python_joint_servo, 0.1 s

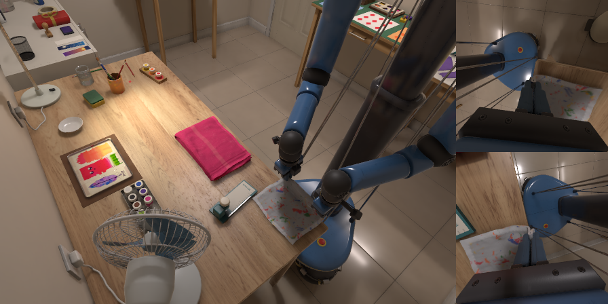R joints -30 -7 95 6 -99 -59, 299 -61 810, -21 0 -98, -98 2 21, 7. L joints -19 -11 99 4 -99 -72, 304 121 810, -20 0 -98, 98 -2 -20, 7. Torso joints 776. Base. Camera 876 264 1656, -42 -49 -76, -80 60 5
right.servo_j([-0.525, -0.124, 1.663, 0.108, -1.724, -1.023])
right.gripper.move(0.007)
left.servo_j([-0.338, -0.185, 1.722, 0.065, -1.731, -1.252])
left.gripper.move(0.007)
torso.move(0.776)
base.move(0.000, 0.000, 0.000)

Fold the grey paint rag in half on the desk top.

right.servo_j([-0.458, -0.018, 1.548, 0.144, -1.813, -1.083])
right.gripper.move(0.006)
left.servo_j([-0.300, -0.072, 1.608, 0.088, -1.831, -1.284])
left.gripper.move(0.006)
